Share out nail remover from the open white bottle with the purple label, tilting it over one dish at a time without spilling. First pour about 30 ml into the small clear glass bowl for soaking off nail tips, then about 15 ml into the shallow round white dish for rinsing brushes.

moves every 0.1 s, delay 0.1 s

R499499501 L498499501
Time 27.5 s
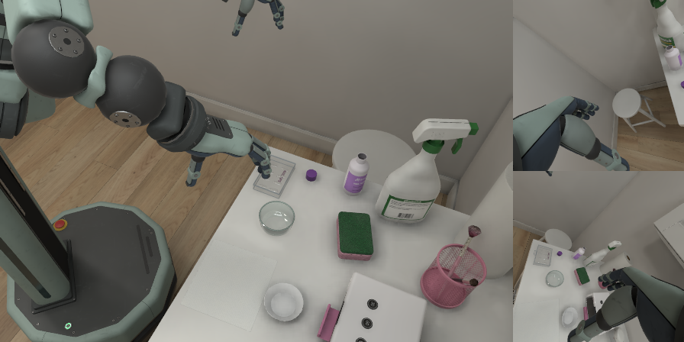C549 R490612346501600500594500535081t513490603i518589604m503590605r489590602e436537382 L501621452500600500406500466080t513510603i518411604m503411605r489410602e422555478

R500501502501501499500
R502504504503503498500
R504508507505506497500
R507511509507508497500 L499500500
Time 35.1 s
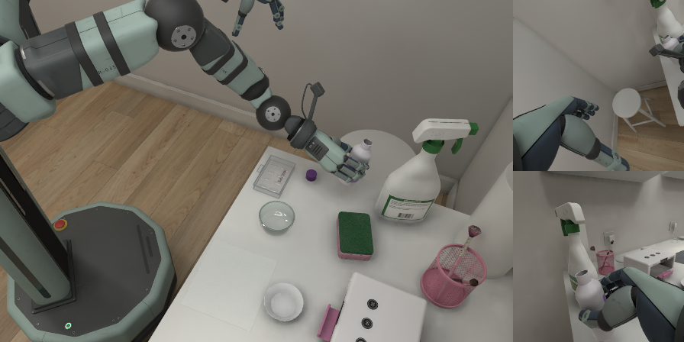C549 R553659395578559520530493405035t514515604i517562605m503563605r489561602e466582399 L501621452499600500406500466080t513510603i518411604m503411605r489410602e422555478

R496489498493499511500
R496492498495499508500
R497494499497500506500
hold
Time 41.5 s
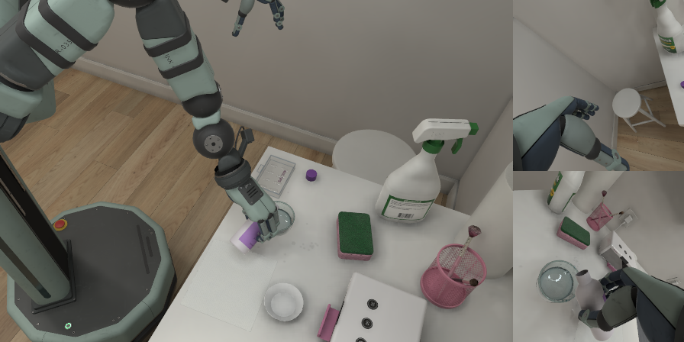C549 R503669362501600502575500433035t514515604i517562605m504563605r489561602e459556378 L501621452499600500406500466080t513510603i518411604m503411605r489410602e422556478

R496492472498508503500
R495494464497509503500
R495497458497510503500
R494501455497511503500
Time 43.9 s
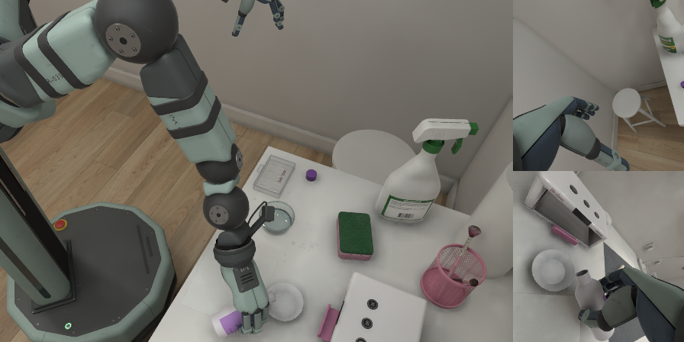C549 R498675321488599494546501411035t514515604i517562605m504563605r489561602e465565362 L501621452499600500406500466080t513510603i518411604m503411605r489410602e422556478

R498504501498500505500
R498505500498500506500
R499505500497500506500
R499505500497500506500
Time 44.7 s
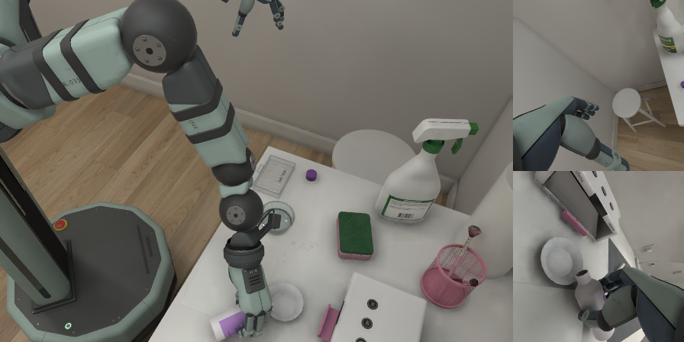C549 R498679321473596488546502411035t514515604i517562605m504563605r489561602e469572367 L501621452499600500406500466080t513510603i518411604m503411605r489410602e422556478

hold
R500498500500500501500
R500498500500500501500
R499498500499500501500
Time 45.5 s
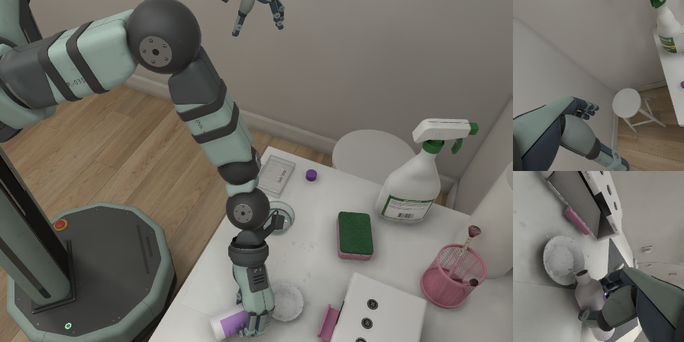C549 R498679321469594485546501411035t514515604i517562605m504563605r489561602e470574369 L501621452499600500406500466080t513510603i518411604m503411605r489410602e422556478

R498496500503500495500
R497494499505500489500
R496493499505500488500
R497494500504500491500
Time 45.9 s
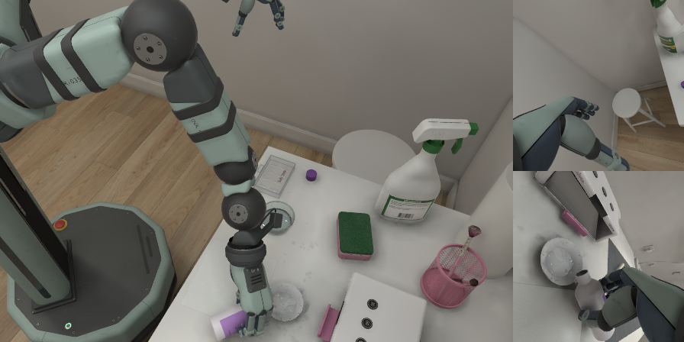C549 R498678321477597490546501411035t514515604i517562605m504563605r489561602e467569364 L501621452499600500406500466080t513510603i518411604m503411605r489410602e422556478

R499495501502500495500
hold
hold
R498499500
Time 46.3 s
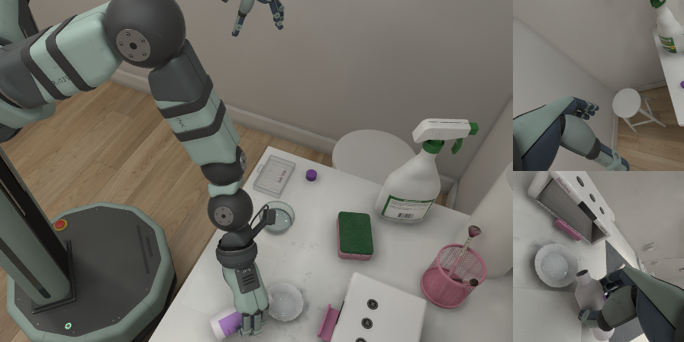C549 R498677321484598492546501411035t514515604i517562605m504563605r489561602e466567363 L501621452499600500406500466080t513510603i518411604m503411605r489410602e422556478

R498499500
hold
hold
hold
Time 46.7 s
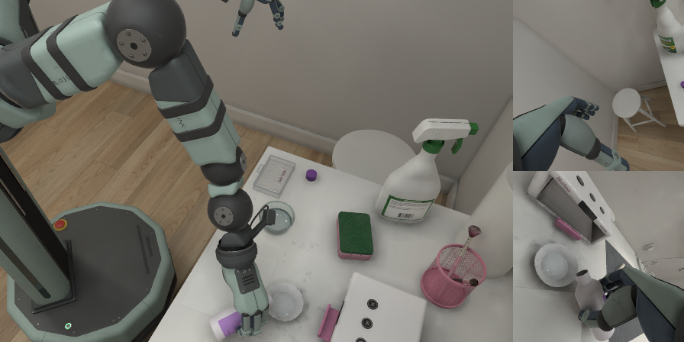C549 R498677321484598492546501411035t514515604i517562605m504563605r489561602e466567363 L501621452499600500406500466080t513510603i518411604m503411605r489410602e422556478

hold
hold
hold
hold
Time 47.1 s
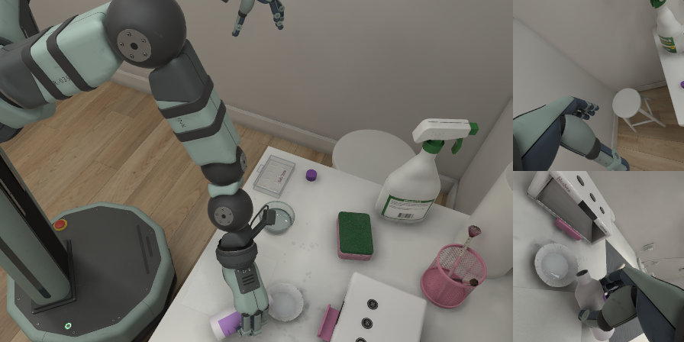C549 R498677321484598492546501411035t514515604i517562605m504563605r489561602e466567363 L501621452499600500406500466080t513510603i518411604m503411605r489410602e422556478

hold
hold
hold
hold
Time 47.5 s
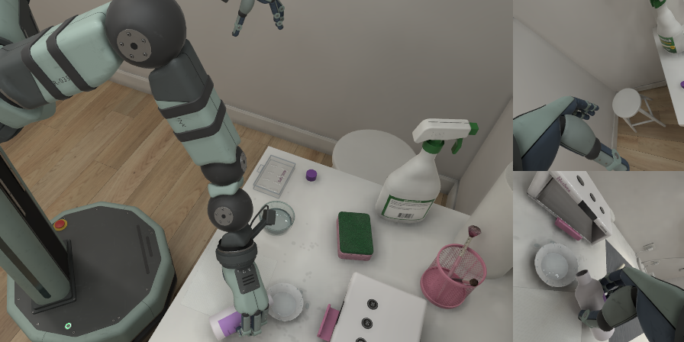C549 R498677321484598492546501411035t514515604i517562605m504563605r489561602e466567363 L501621452499600500406500466080t513510603i518411604m503411605r489410602e422556478

hold
hold
hold
hold
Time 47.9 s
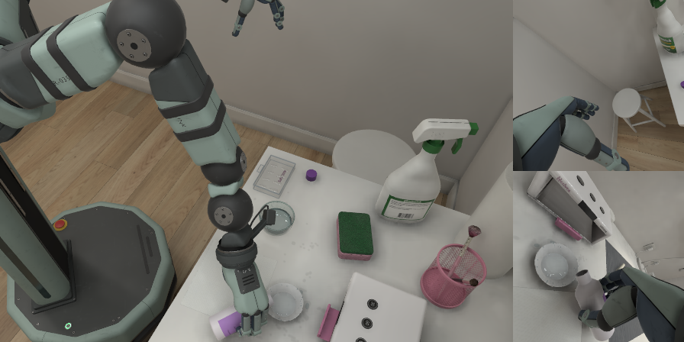C549 R498677321484598492546501411035t514515604i517562605m504563605r489561602e466567363 L501621452499600500406500466080t513510603i518411604m503411605r489410602e422556478

hold
hold
hold
hold
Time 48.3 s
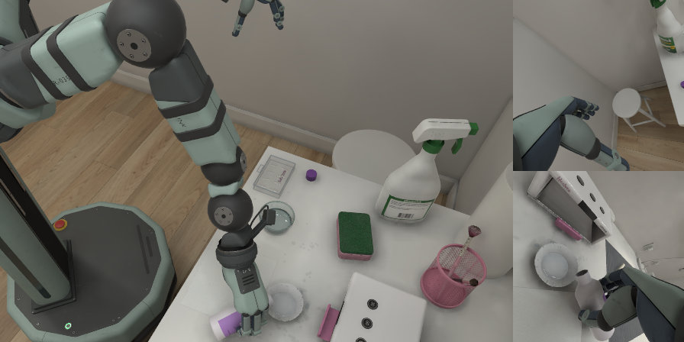C549 R498677321484598492546501411035t514515604i517562605m504563605r489561602e466567363 L501621452499600500406500466080t513510603i518411604m503411605r489410602e422556478

hold
hold
hold
hold
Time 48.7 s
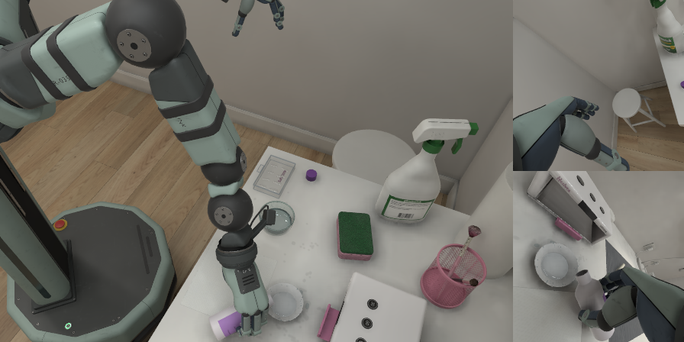C549 R498677321484598492546501411035t514515604i517562605m504563605r489561602e466567363 L501621452499600500406500466080t513510603i518411604m503411605r489410602e422556478

hold
hold
R499499500500500501500
R499500500499500502500
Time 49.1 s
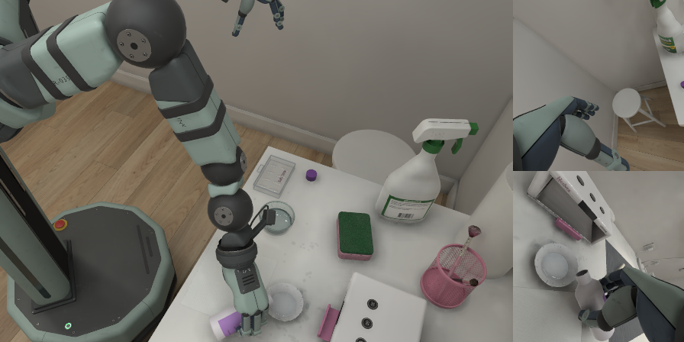C549 R498677321483598492546501411035t514515604i517562605m504563605r489561602e466567363 L501621452499600500406500466080t513510603i518411604m503411605r489410602e422556478

R500502501497500505500
R500504502496500507500
R500504502496500509500
R501502502496500509500
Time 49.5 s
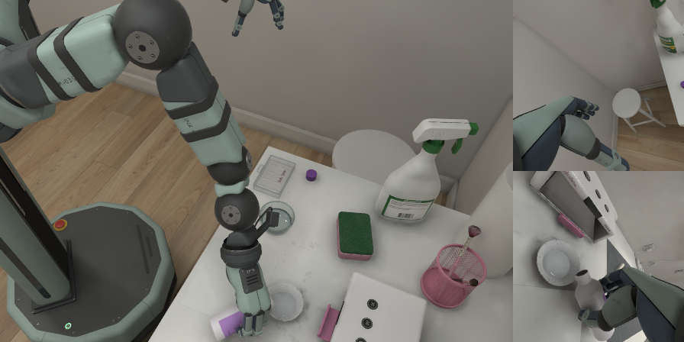C549 R498678321475596488546501411035t514515604i517562605m504563605r489561602e469571367 L501621452499600500406500466080t513510603i518411604m503411605r489410602e422556478

R501499501496500508500
R500497500497500506500
R500497500498500504500
R499497501498500504500
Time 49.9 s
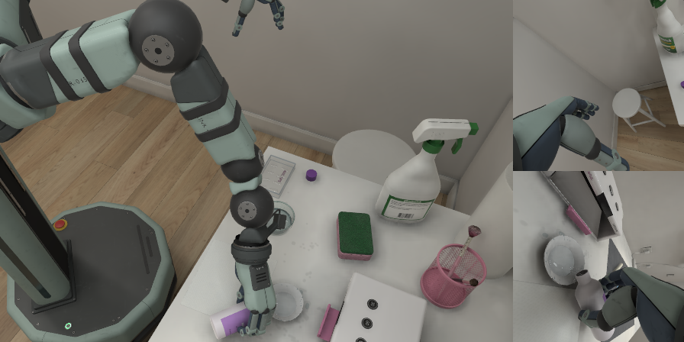C549 R498678321465592484546502411035t514515604i517562605m504563605r489561602e470574371 L501621452499600500406500466080t513510603i518411604m503411605r489410602e422556478

R500497501498500504500
hold
R498501500502500495500
R496502499506500487500
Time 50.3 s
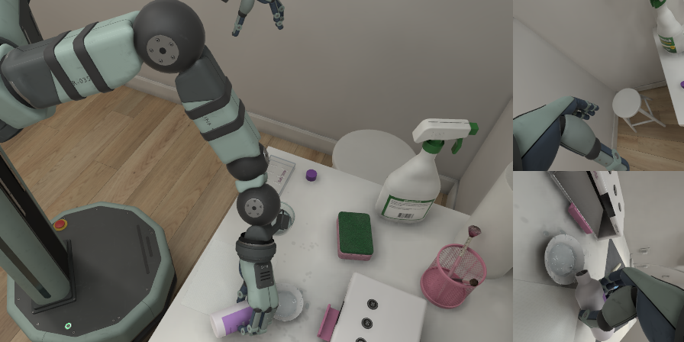C549 R498678321461590482546502411035t514515604i517562605m504563605r489561602e470575371 L501621452499600500406500466080t513510603i518411604m503411605r489410602e422556478

R495494499508500483500
R495486499508500483500
R496484500507500486500 L498499501
R498485502505500488500
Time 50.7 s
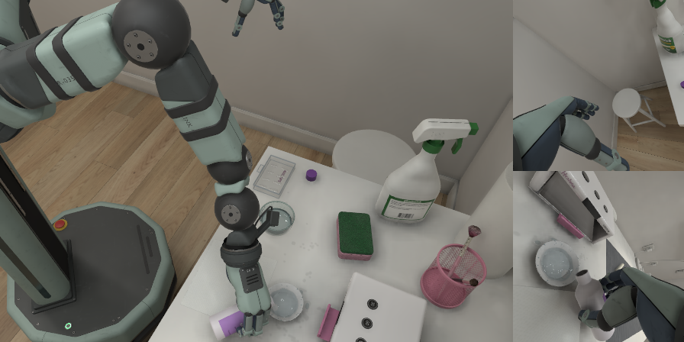C549 R497675321484598493546501411035t514515604i517562605m504563605r489561602e465565361 L501621452499600500406500466080t513510603i518411604m503411605r489410602e422556478

R504484508504501489500
R509481514504501488500
R514479521505501486500
R517479526506502485500
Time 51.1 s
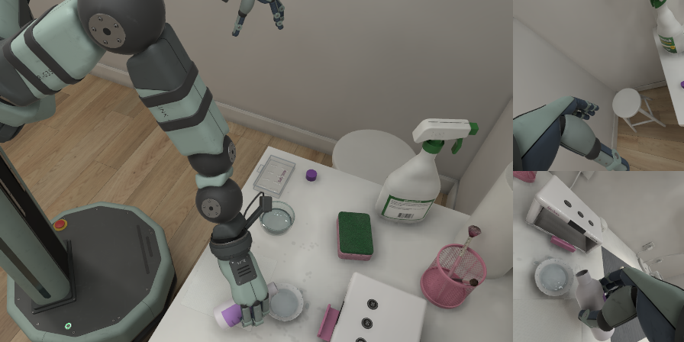C549 R501668325502600500545499411035t514515604i517562605m504563605r489561602e459557360 L502621452499600500406499466080t513510603i518411604m503411605r489410602e422556478

R520482530506502484500
R521485531506502483500
R522487532506502483500
R523489533506502483500
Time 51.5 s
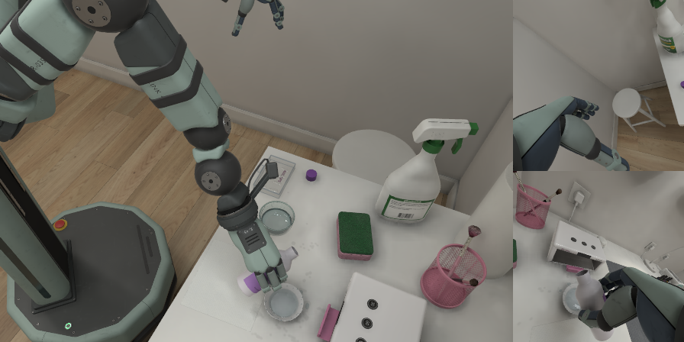C549 R511661339526596509542496409035t514515604i517562605m504563605r489561602e458554364 L501621452499600500406500466080t513510603i518411604m503411605r489410602e422556478

R524491534506502483500
R525492535506501483500
R524494535506501483500
R525495536506502483500
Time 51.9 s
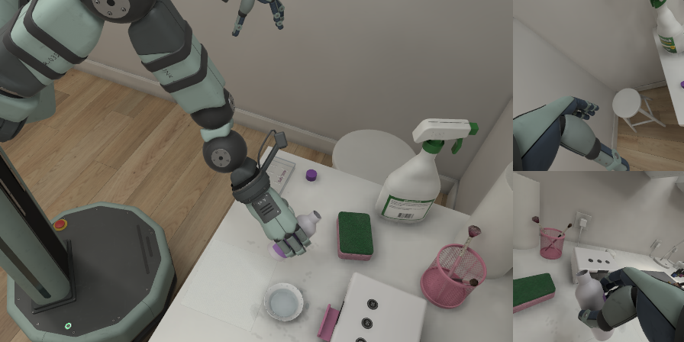C549 R523657354550585516539495408035t514515604i517562605m504563605r489561602e460557372 L501621452499600500406500466080t513510603i518411604m503411605r489410602e422556478

R526497537506502483500
R527499538507502483500
R527502538507502483500
R527504539506502483500
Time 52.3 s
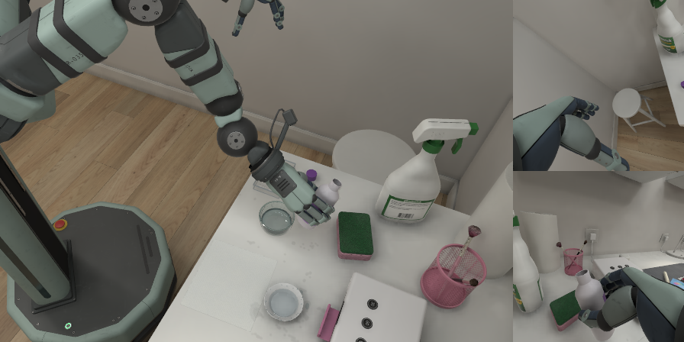C549 R535656370570568522535495406035t514515604i517562605m504563605r489561602e465567383 L501621452499600500406500466080t513510603i518411604m503411605r489410602e422556478

R528507540506502483500
R529511540506502483500
R526516537505501485500
R522520532504501488500
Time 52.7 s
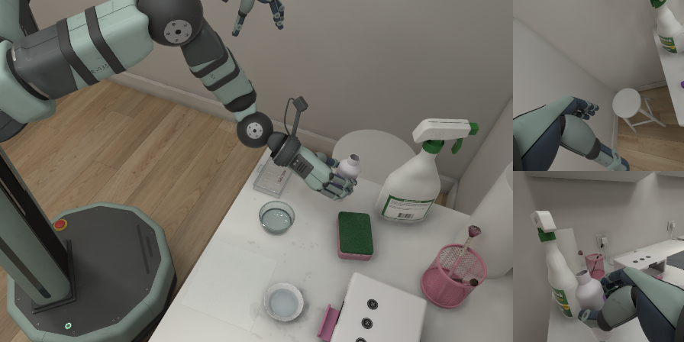C549 R549660387585547525531495405035t514515604i517562605m504563605r489561602e469586395 L501621452499600500406500466080t513510603i518411604m503411605r489410602e422556478

R516521523503501492500
R509520515
R504516508
R501511503500500499500
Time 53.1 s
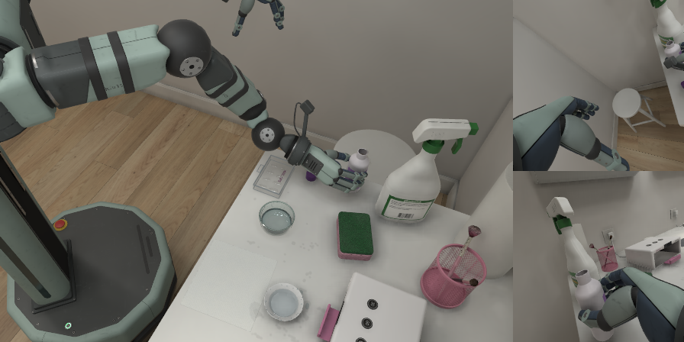C549 R555669396589538525529495404035t514515604i517562605m504563605r489561602e469602400 L501621452499600500406500466080t513510603i518411604m503411605r489410602e422555478

R499505500
R499501500
hold
hold
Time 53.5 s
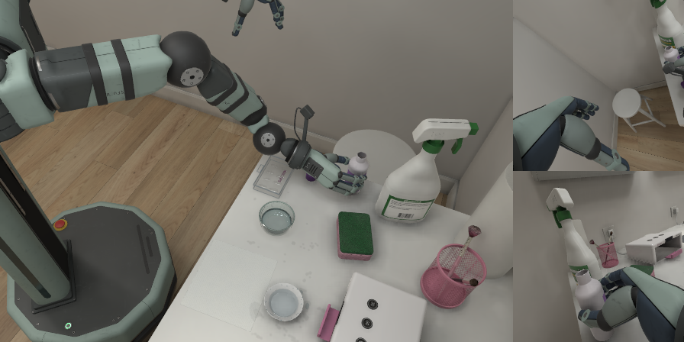C549 R556671397589537525529495404035t514515604i517562605m504563605r489561602e469604400 L501621452499600500406500466080t513510603i518411604m503411605r489410602e422555478

hold
Rt500518496i500490498m500495499r500497499
Rt500506500i500497500m500498500r500499500
Rt500499500i500501500m500501500r500501500
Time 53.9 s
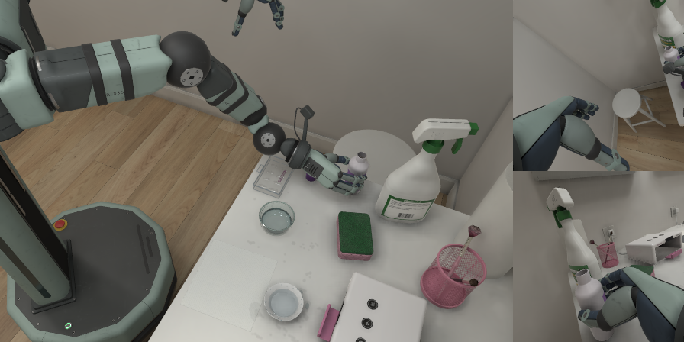C549 R556671397589537525529495404035t515514604i518562605m504563605r489561602e469604400 L501621452499600500406500466080t513510603i518411604m503411605r489410602e422556478

hold
Ri500501500m500501500r500501500
Rt499500500i500501500m500501500r500502500
Rt500498500i500503500m500503500r500503500
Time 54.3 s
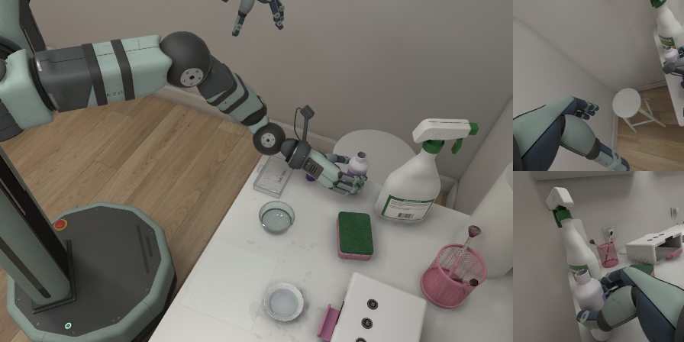C549 R556671397589537525529495404039t515512605i518564605m504564605r489562602e469604400 L501621452499600500406500466080t513510603i518411604m503411605r489410602e422556478

Rt499494500i500506500m500507500r500509500
Rt499491500i500509500m500510500r500511500
Rt498490500i500511500m500511500r500513500
Rt499490500i500512500m500511500r500512500
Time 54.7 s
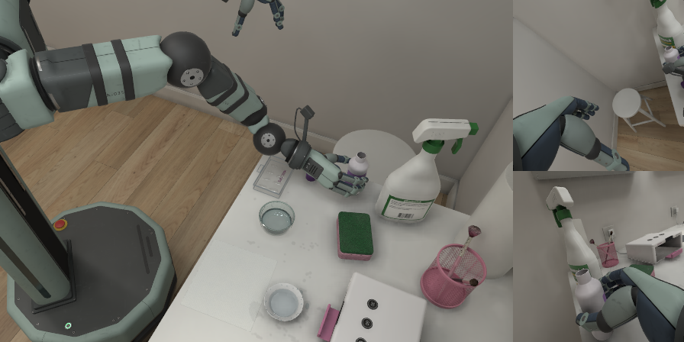C549 R556671397589537525529495404053t514506605i518571605m504572605r489572602e469604400 L501621452499600500406500466080t513510603i518411604m503411605r489410602e422556478

Rt499490500i500512500m500511500r500511500
Rt500491499i500507500m500509500r500509500
Ri500505500
Rt500498500
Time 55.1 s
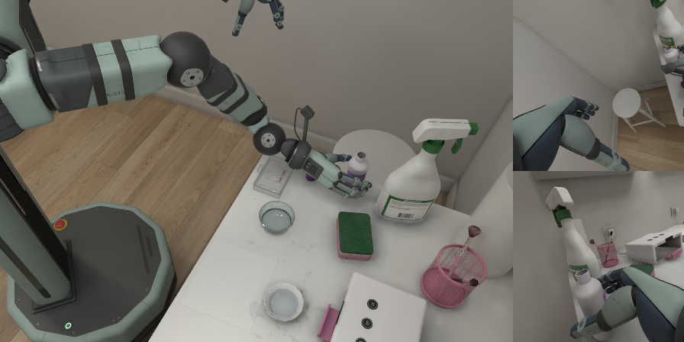C549 R556671397589537525529495404077t513494605i518584606m503584605r489585603e469604400 L501621452499600500406500466080t513510603i518411604m503411605r489410602e422555478

hold
hold
hold
R498498500
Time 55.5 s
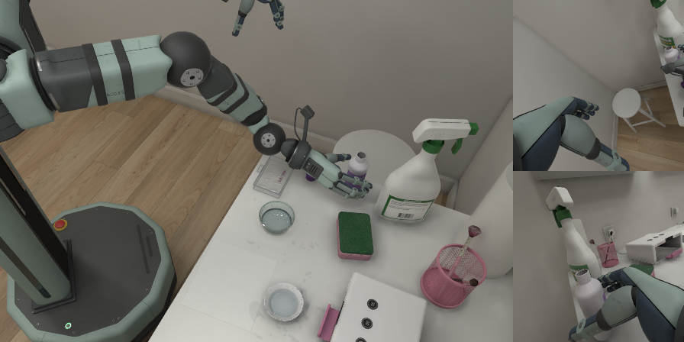C549 R556671397589537525529495404080t513493604i518586605m503586605r489586603e469604400 L501621452499600500406500466080t513510603i518411604m503411605r489410602e422555478

R494497498
R488494497
R482490495
R479485494
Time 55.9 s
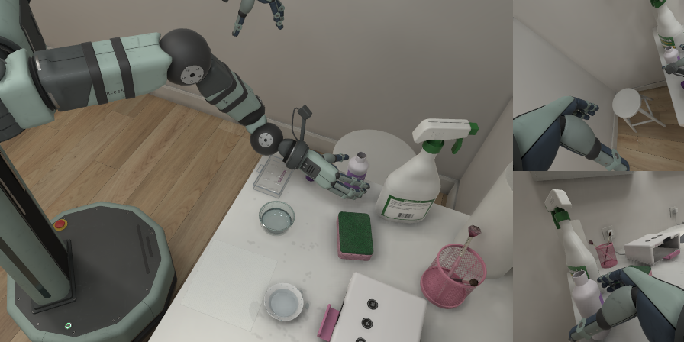C549 R553670396589537525529495404080t513493604i518586605m503586605r489586603e469600399 L501621452499600500406500466080t513510603i518411604m503411605r489410602e422555478

R475481493
R473478493
R476478494
R480480495
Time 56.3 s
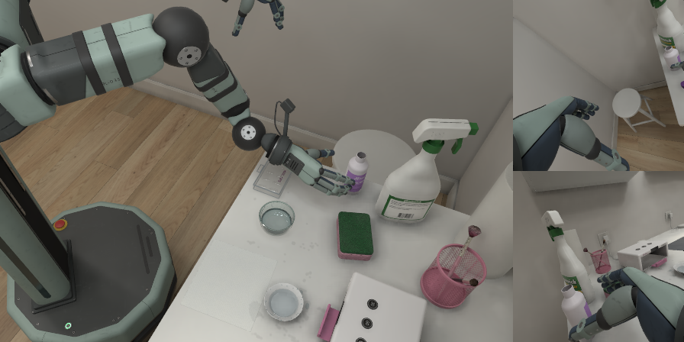C549 R542662393589537525529495404080t513493604i518586605m503586605r489586603e468588398 L501621452499600500406500466080t513510603i518411604m503411605r489410602e422556478

R485484496
R490488497
R495493499
R498497500
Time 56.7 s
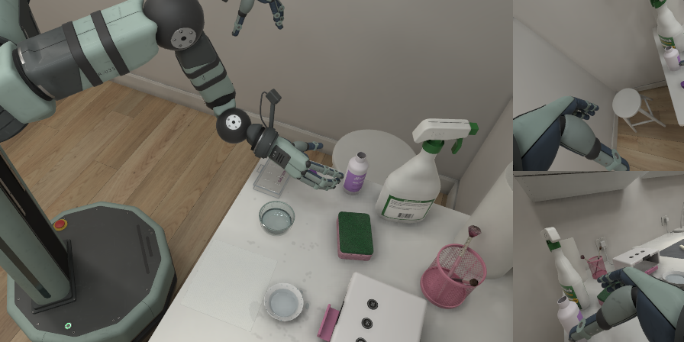C549 R537656391589537525529495404080t513493604i518586605m503586605r489586603e467583397 L501621452499600500406500466080t513510603i518411604m503411605r489410602e422556478

hold
hold
hold
hold
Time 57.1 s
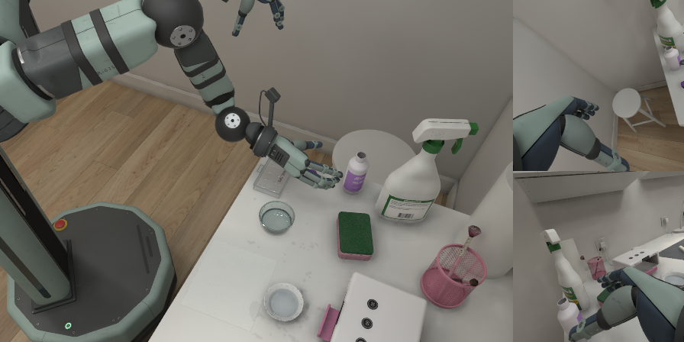C549 R537656391589537525529495404080t513493604i518586605m503586605r489586603e467583397 L501621452499600500406500466080t513510603i518411604m503411605r489410602e422556478

hold
hold
hold
hold
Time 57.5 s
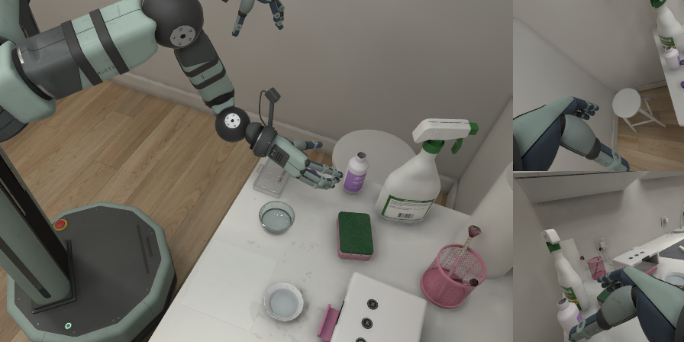C549 R537656391589537525529495404080t513493604i518586605m503586605r489586603e467583397 L501621452499600500406500466080t513510603i518411604m503411605r489410602e422556478

hold
hold
hold
hold
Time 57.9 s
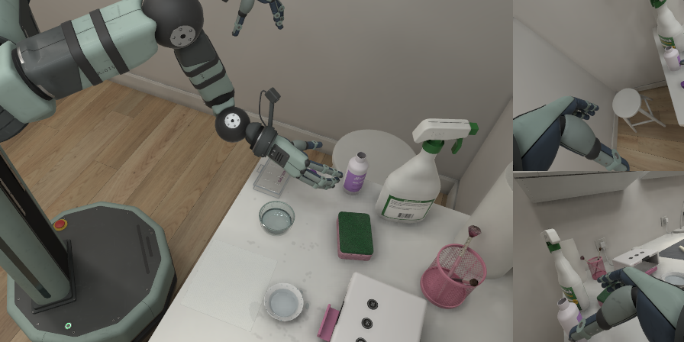C549 R537656391589537525529495404080t513493604i518586605m503586605r489586603e467583397 L501621452499600500406500466080t513510603i518411604m503411605r489410602e422556478

hold
hold
hold
hold
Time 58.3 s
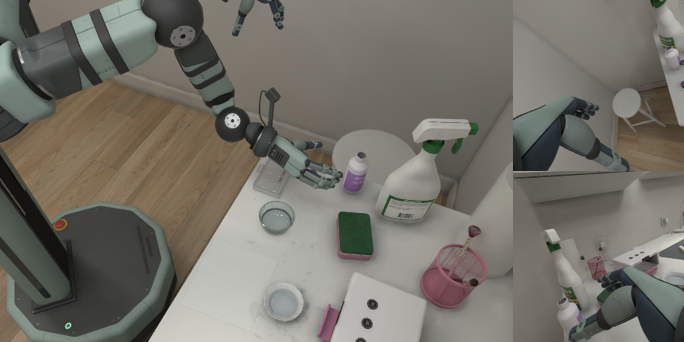C549 R537656391589537525529495404080t513493604i518586605m503586605r489586603e467583397 L501621452499600500406500466080t513510603i518411604m503411605r489410602e422556478

done
